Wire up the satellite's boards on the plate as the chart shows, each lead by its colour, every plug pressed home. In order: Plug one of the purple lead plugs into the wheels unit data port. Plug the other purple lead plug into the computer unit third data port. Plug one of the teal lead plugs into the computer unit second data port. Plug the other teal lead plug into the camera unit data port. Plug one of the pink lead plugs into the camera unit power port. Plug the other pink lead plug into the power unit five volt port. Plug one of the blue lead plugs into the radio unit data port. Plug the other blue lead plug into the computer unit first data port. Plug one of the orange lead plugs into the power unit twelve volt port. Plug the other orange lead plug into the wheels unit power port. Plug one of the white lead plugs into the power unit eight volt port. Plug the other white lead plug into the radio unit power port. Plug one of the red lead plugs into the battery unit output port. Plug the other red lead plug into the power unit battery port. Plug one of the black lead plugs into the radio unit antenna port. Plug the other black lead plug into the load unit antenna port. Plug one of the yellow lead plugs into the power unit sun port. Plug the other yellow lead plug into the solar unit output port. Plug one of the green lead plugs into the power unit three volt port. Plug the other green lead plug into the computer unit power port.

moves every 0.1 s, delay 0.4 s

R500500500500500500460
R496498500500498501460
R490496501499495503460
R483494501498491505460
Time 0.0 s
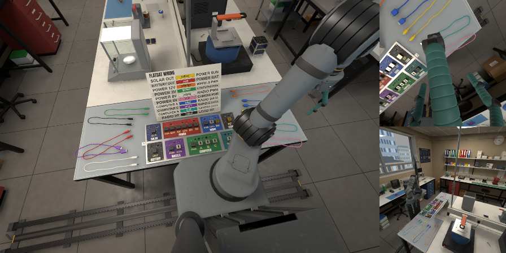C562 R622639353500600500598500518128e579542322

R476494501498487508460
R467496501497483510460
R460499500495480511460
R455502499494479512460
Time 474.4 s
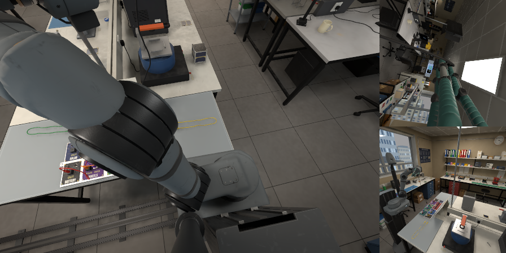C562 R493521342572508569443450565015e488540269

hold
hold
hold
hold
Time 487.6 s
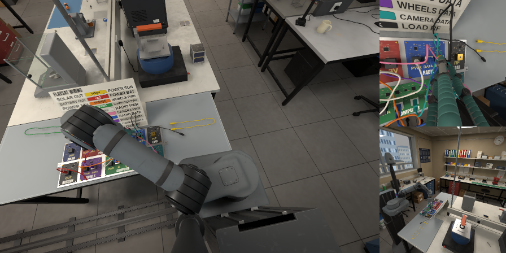C562 R426687334526590534546458578028e445581290

R507457501494490503500
R512475503490485505500
R516495506486481505500
R519505509485479505500e526485520
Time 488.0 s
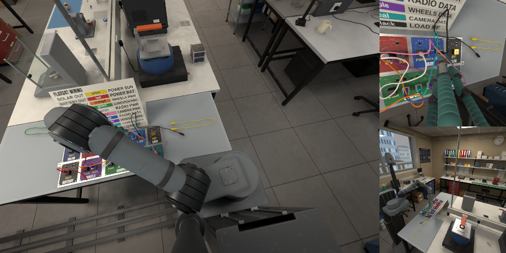C562 R423673330526591533546458578028e447572286

R519505510485478504500
R521504508484479503500
R521503508484479502500
R521503509484479500500
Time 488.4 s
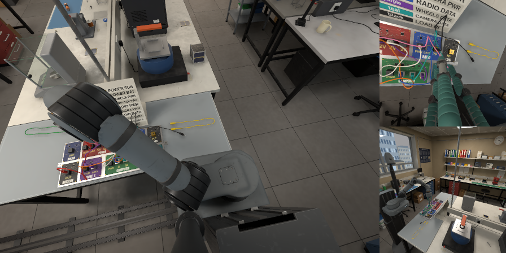C562 R427662331513596525529472591028e459558289

R521503509483478499500
R521503508483478498500
R522502509484479496500
R522502509485479495500
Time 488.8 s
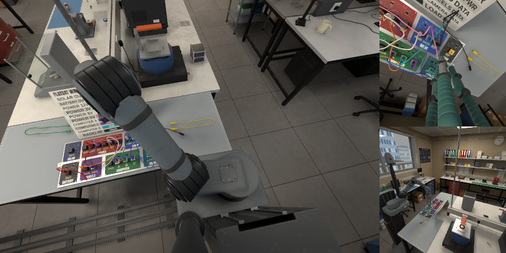C562 R436664335503600505499495600028e468554300

R522502509485478494500
R522502508486478493500
R522502509486479492500
R522502509487479490500
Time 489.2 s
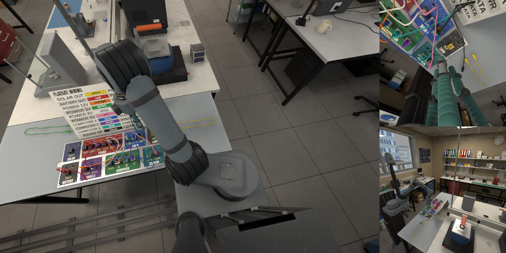C562 R444664338507599486471516594028e470557316

R523502509488478489500
R523503508489478488500
R523504508491478487500
R523511509492478487500
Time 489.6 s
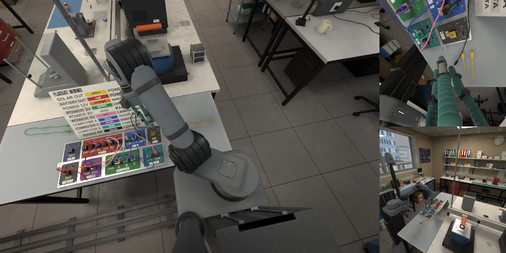C562 R454665342524592470446539575028e468565330

R523521509493479486500
R521537508494481487500
R519548506496484489500
R515549504498488492500
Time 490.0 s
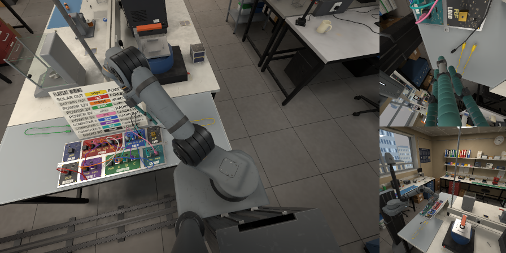C562 R465666346552579467434562542028e462577336

R511543502499493496500
R508533501500496499500
R506524500
R502513500
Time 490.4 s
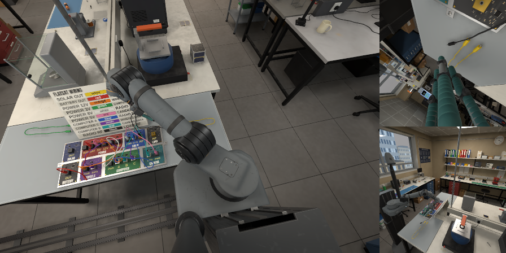C562 R474681350574563478439577517028e454596338

R500504500
hold
hold
R511505497
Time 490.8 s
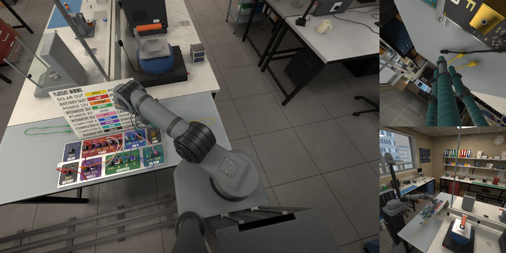C562 R478696350579559483442581512028e452610338

R521510494
R523512493
R519512494
R513512496e502504500
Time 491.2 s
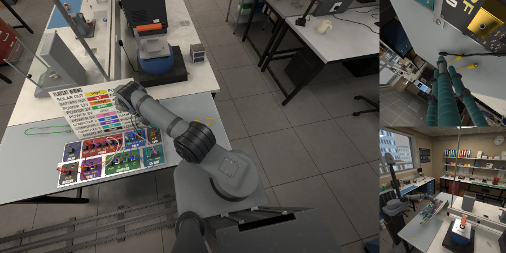C562 R478697350578560483441580512028e452610338

R507511498
R502509499
R501507501
R501504501
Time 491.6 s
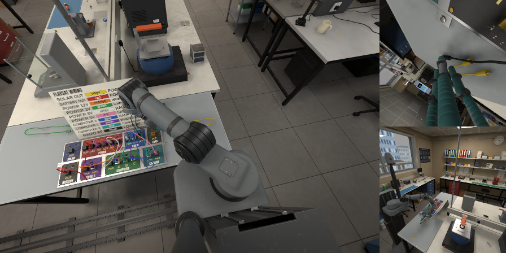C562 R487702348578560483441580513028e454608340

hold
R500501500
hold
R500501500500500500482
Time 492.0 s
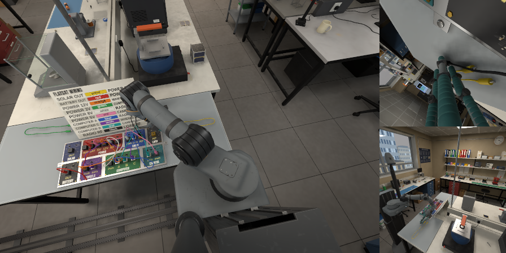C562 R489705347578560483441580513028e454611340

R500502500
R500503500
hold
hold
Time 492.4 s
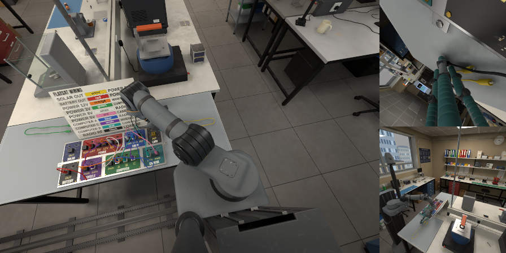C562 R489706347578560483441580513028e454611340

hold
hold
hold
R500501500500500500504
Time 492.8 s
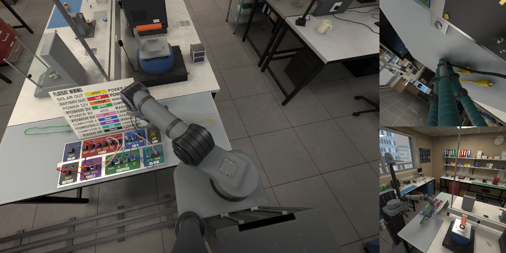C562 R489706347578560483441580513016e454612340

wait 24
R500491500500500501500
R500481500500501501500
R499469500500503502500
R498459500501506503500
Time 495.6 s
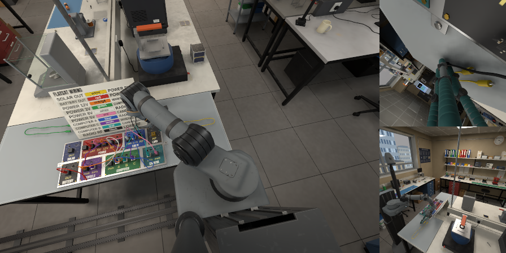C562 R489706347578560483442580513016e454612340

R496449500502511505500
R494443500502516507500
R493446500504520509500
R492453499505523510500
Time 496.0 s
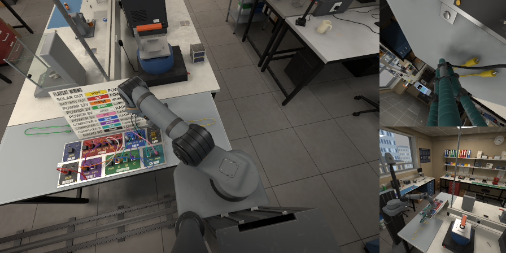C562 R489699347577562482440579514015e455603340

R490463499506524511500
R489473500508524510500e528469492
R488482499509524509500
R488488498510523509500
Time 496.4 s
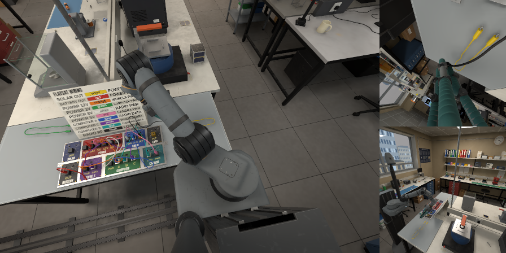C562 R486676347563572471435570531015e465579341

R488493499511523508500
R488496500511523507500
R488498499512523506500
R487499498513523504500
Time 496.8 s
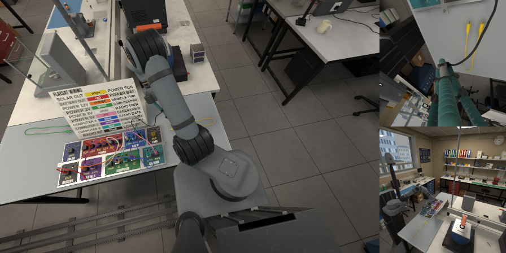C562 R482664347538584462442554561015e478563338

R487499498514523503500
R487500499514522502500
R487500499514522501500
R487499499514523500500
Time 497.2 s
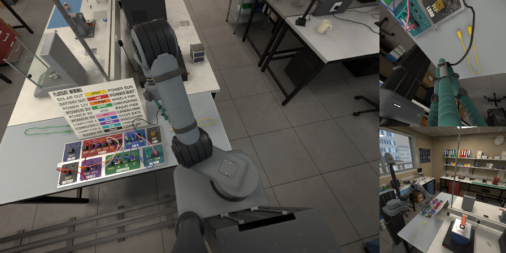C562 R477662346516593468463536586015e485555330

R486499498514523498500
R486500498513523497500
R486500498513523496500
R486500499513523495500
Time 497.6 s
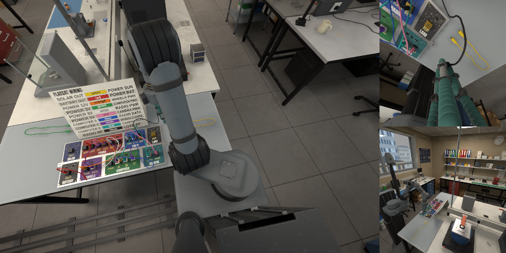C562 R471662346504599485494515599015e487549319

R485500499513523493500
R485500498512523492500
R485500499511523491500
R485500499510523490500
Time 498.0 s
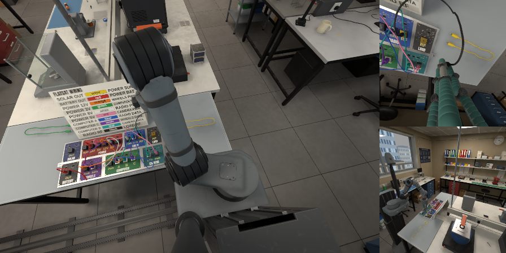C562 R465662345506600503529495596015e483547307

R485500500510523489500
R486500500509523489500
R486499500508523489500
R486499500506523488500
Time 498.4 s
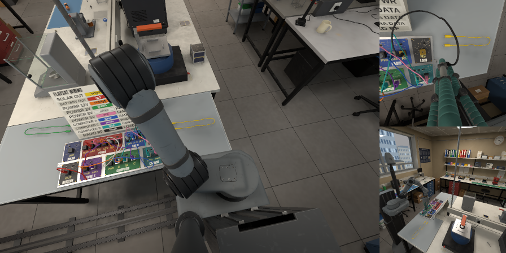C562 R459661344520597516558475578015e474551301

R485503500505522488500
R486513500504520489500
R491534500502514492500
R497552500500507496500e483548513
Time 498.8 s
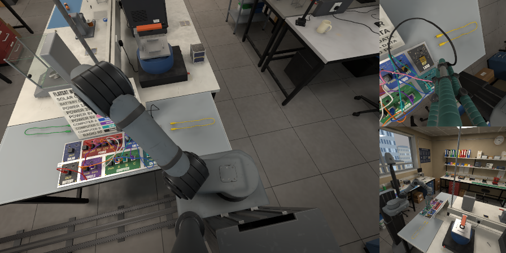C562 R453661344539590518573458553015e460562303

R500554500e489541507
R500547499e493532504
R500535500500500502500
R500525500
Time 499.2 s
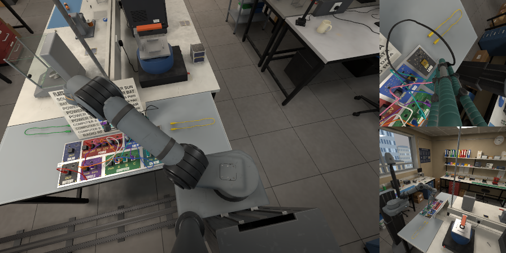C562 R447667344560580507577440524015e447581311

R500513501
hold
R500500500
hold
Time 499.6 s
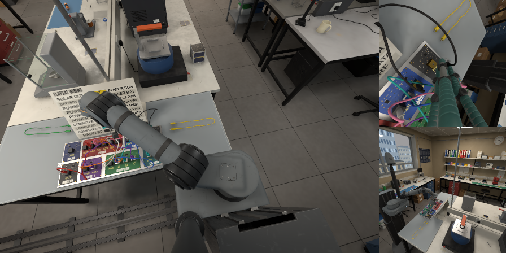C562 R447687343561579506576439523015e442596314

hold
hold
hold
hold
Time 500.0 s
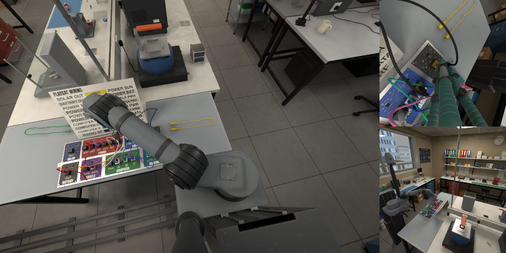C562 R447691344560580506577440523015e442598314

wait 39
R498502498502500500490
R496505497
R497505497502499499500
R499504499
R500504500500500500500
R500504500
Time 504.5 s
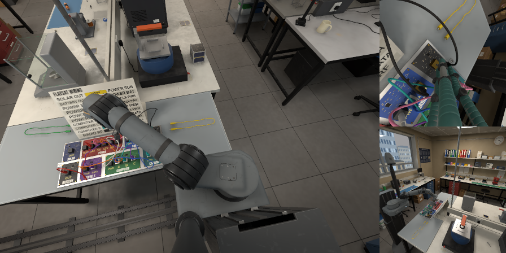C562 R446691343560580506577440522015e442598313

R500505500
R500505500
R500504500
R500505500
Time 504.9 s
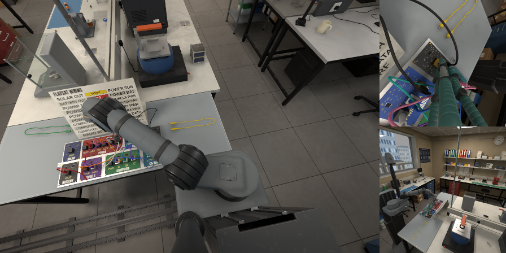C562 R446693343561579508576439522015e441600312

R500506500
R500507500
R500506500
R500507500
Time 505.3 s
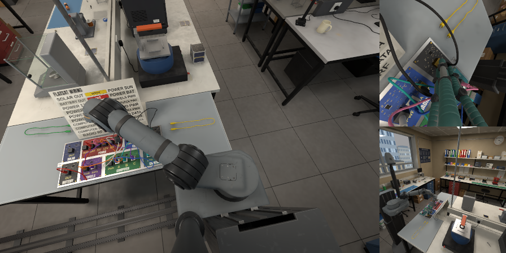C562 R445695343561579508576439521015e441602313

R500509500
R500510500
hold
hold
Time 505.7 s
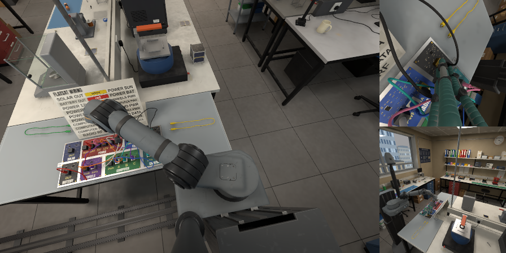C562 R445696343561579508576439521015e440604313

hold
R500502500
R500499500
hold
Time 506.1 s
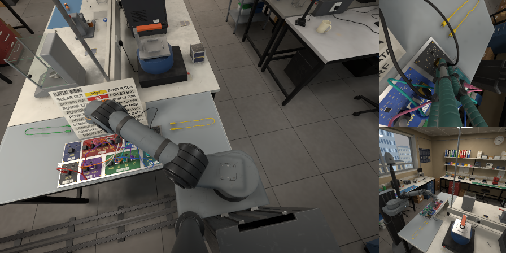C562 R445697343561579508576439521015e440605313

hold
hold
hold
hold
hold
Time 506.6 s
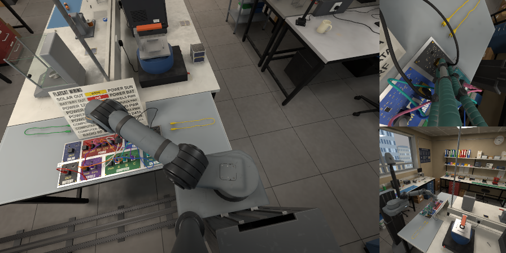C562 R446697343561579508576439522015e441603313

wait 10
R500499500500500500512
R499498500
R499494500
R499490500
R499487500
R498486499
R492486498
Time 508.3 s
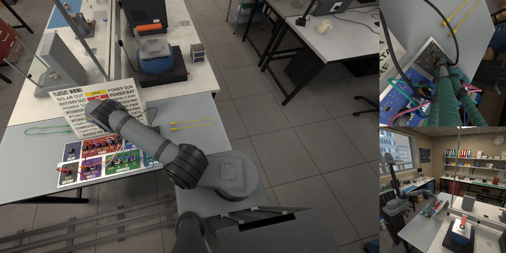C562 R446697343560579508577439522016e441603313

R485485498
R481483498
R479479498
R485471498
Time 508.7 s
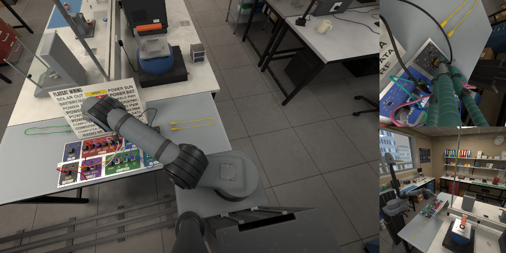C562 R445692343560579508577440522027e441599312

R493463499500500501500
R500456500499500505500
R505456501498500510500e520447494
R515475505496500517500e534444494
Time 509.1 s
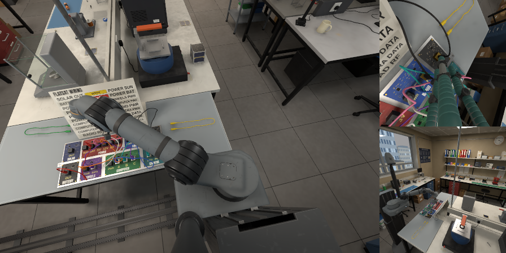C562 R438685342560579508577440522027e439599312

R523495506495501522500
R528503506495501524500
R529502507495501525500
R530501508495501526500
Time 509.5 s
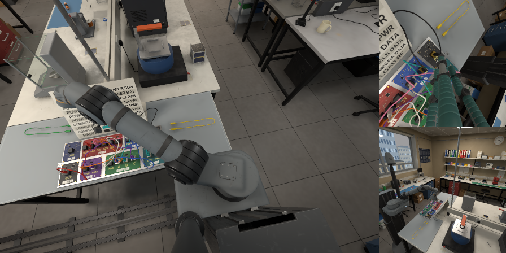C562 R436666342553584507581447523027e444583310

R531501508495501526500
R532503509495501525500
R533506509495501525500
R533510509495501525500
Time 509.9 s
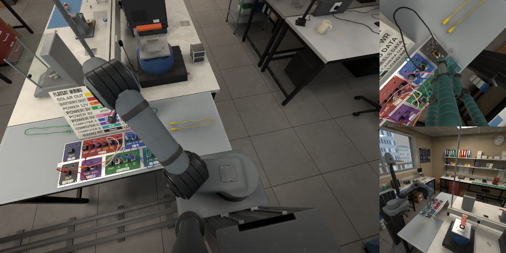C562 R447666345521598500595480525027e465562309

R533513509495501525500e549513534
R532516509494501525500
R532518509494501526500
R532522510495501526500
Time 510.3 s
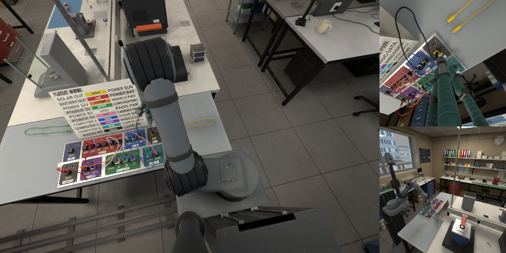C562 R461667348483598493595519524027e487554314

R533526510495501526500
R534529509495501526500
R533531508495501525500
R525533506496501519500
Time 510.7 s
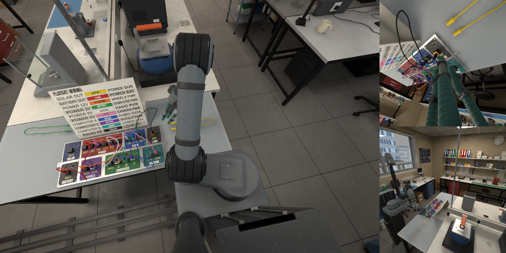C562 R475673352448584486582554519027e510562332

R516533504498501513500
R504529500499501507500
R498522499
R497512499
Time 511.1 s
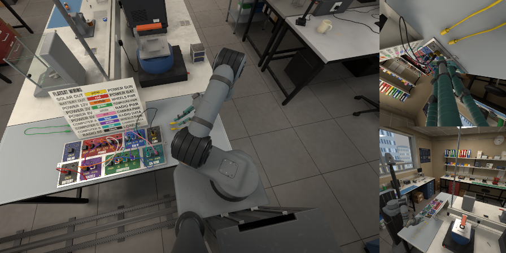C562 R490685357420557481555582513027e540589352

hold
hold
Re494501495
hold
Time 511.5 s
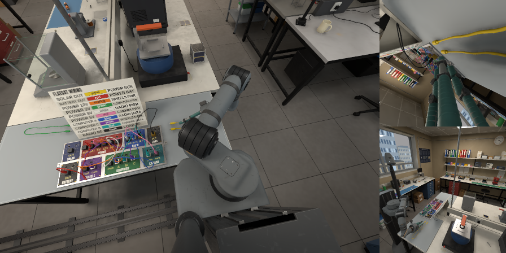C562 R493698358412544480543590510027e550609358

hold
R488504498500501500500
R476508496500503500500e483506495
R472510495500503500500
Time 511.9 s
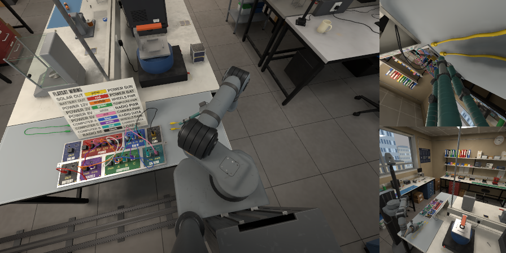C562 R493699358413545481544589510027e549609357

R477510496500503499500
R486509498
R492509499500502500500
R496507500
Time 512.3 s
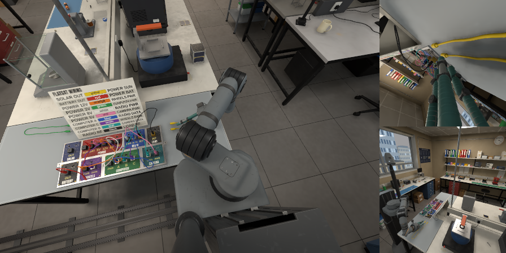C562 R488700357413545482544589509027e545611356

R499505499
R500503500
hold
hold
